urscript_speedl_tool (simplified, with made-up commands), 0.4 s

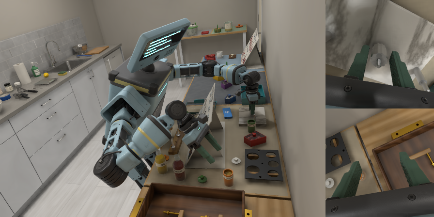R 87 573 711, 54 78 -32, -49 -1 -87, 64. L 407 772 1307, -1 100 -1, 9 1 100, 35. Base. Camera 1682, -8 45 89, 98 17 0

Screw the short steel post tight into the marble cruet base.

right: speedl(in_tool([0.000, 0.000, 0.000, 0.00, 0.00, 0.00]), a=5)
right: rq_move(106)
left: speedl(in_tool([0.000, 0.002, 0.000, 0.01, 0.00, -2.07]), a=5)
left: rq_move(173)
set_base([0.000, 0.000, 0.000])
